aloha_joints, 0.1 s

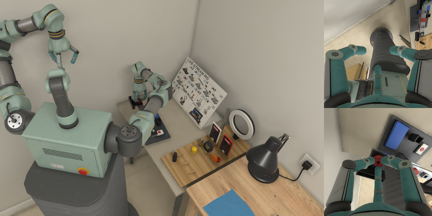R joints 83 17 -100 61 -117 91 -7, 614 -122 168, 0 0 -100, -90 -43 0, 19, tips 0 -18 145, 15 8 145, -14 9 145. L joints 125 38 -79 107 -107 143 -23, 363 171 571, -1 0 -100, 69 -72 -1, 59, tips 0 38 139, 32 -19 139, -32 -19 139. Torso joints 491. Base. Camera -520 -392 1340, 68 7 -73, 17 -98 6
[2.176, 0.658, -1.374, 1.872, -1.875, 2.488, -0.395, 0.42, 0.000, 0.038, 0.139, 0.032, -0.019, 0.139, -0.032, -0.019, 0.139, 1.457, 0.290, -1.739, 1.068, -2.049, 1.595, -0.126, 0.13, 0.000, -0.018, 0.145, 0.015, 0.008, 0.145, -0.014, 0.009, 0.145, 0.491, 0.000, 0.000, 0.000]

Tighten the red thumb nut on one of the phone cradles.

[2.176, 0.658, -1.375, 1.870, -1.875, 2.488, -0.397, 0.42, 0.000, 0.038, 0.140, 0.033, -0.019, 0.139, -0.032, -0.019, 0.139, 1.428, 0.290, -1.683, 1.062, -2.112, 1.636, 0.457, 0.02, 0.000, -0.015, 0.144, 0.010, 0.006, 0.144, -0.010, 0.006, 0.143, 0.491, 0.000, 0.000, 0.000]
